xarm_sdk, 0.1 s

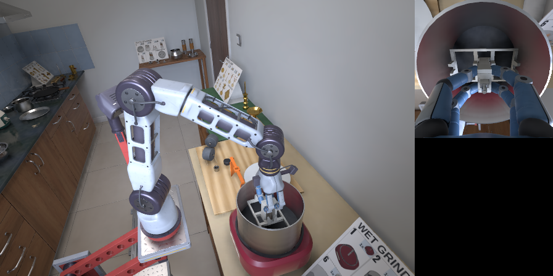R 675 -204 230, 2 0 -100, 0 -100 0, 17, tips 18 -15 146, 18 18 146, -18 17 146, -18 -16 146. Base. Camera 419 -671 870, 14 81 -56, 96 -25 -12
arm.set_servo_cartesian([675.0, -203.7, 229.8, 179.8, -0.9, -0.2])
arm.set_gripper_position(113)
arm.move_thumb(18.3, -15.0, 146.0)
arm.move_index(18.4, 17.9, 146.0)
arm.move_middle(-18.4, 17.3, 145.6)
arm.move_ring(-18.4, -15.7, 145.5)
base.move(0.0, 0.0, 0.0)

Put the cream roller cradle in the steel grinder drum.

arm.set_servo_cartesian([675.0, -203.7, 218.8, 179.8, -0.9, -0.2])
arm.set_gripper_position(15)
arm.move_thumb(18.3, 18.3, 126.6)
arm.move_index(18.4, -27.8, 115.5)
arm.move_middle(-18.4, -26.8, 116.1)
arm.move_ring(-18.4, 27.0, 116.4)
